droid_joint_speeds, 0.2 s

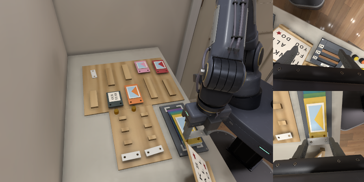R joints -15 27 11 106 -27 60 -27, 412 -86 75, 0 0 -100, -93 36 0, 58. L joints -15 19 0 86 -20 81 19, 460 183 196, 0 0 -100, 0 100 0, 110. Torso joints 415. Base. Camera 747 60 551, -42 -58 -70, -83 56 3

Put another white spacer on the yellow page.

[0.01, 0.00, -0.01, 0.00, 0.00, -0.01, -0.01, 0.52, 0.00, 0.00, 0.00, 0.00, 0.00, 0.00, 0.00, 0.00, 0.000, 0.000, 0.000, 0.00]
